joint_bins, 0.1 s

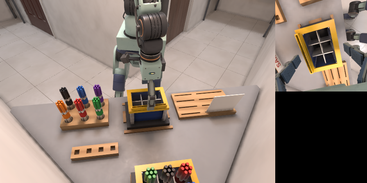R joints 6 24 23 114 -13 44 -79, 455 100 145, 0 0 -100, -97 -25 0, 130. Torso joints 361. Base. Camera 887 119 625, -68 -9 -73, -13 99 0

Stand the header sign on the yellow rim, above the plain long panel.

125 125 130 124 130 135 131 166 128 128 128 128
